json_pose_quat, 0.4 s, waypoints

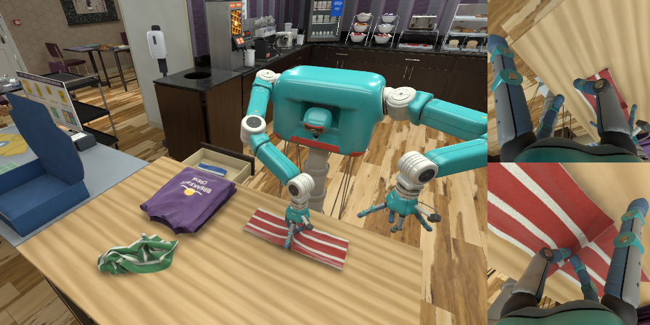R 445 61 839, -1 1 -100, 2 -100 -1, 1, tips 0 -5 122, 94 0 111, 0 10 123, -96 0 108. L 406 348 984, -1 0 -100, 97 23 -1, 24, tips 0 19 123, 95 0 110, 0 -19 123, -96 0 108. Base. Camera 1112 249 1590, -71 -44 -55, -51 86 -2
{"right": {"position": [0.445, 0.061, 0.839], "rotation": [0.003, -1.000, -0.009, 0.004], "gripper": 0.001, "thumb": [0.000, -0.005, 0.122], "index": [0.094, 0.000, 0.111], "middle": [0.000, 0.010, 0.123], "ring": [-0.096, 0.000, 0.108]}, "left": {"position": [0.406, 0.348, 0.984], "rotation": [0.002, -0.621, -0.784, 0.003], "gripper": 0.024, "thumb": [0.000, 0.019, 0.123], "index": [0.095, 0.000, 0.110], "middle": [0.000, -0.019, 0.123], "ring": [-0.096, 0.000, 0.108]}, "base": [0.000, 0.000, 0.000]}

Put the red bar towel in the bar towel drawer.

{"right": {"position": [0.446, 0.060, 0.993], "rotation": [0.003, -1.000, -0.010, 0.002], "gripper": 0.000, "thumb": [0.000, -0.001, 0.120], "index": [0.096, 0.000, 0.108], "middle": [0.000, 0.001, 0.119]}, "left": {"position": [0.407, 0.348, 0.984], "gripper": 0.025, "index": [0.097, 0.000, 0.108]}, "base": [0.000, 0.000, -0.001]}
